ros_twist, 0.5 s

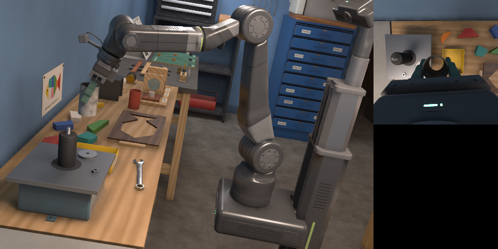R 621 164 266, 39 7 -92, 16 -99 0, 50. Base. Camera 269 1303 648, 4 -94 -34, -98 -10 16

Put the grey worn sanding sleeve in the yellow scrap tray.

twist: {linear: {x: -0.002, y: -0.170, z: -0.140}, angular: {x: 0.00, y: 0.04, z: -0.37}}
gripper: {position: 0.045}
cmd_vel: {linear: {x: 0.000, y: 0.000}, angular: {z: 0.000}}
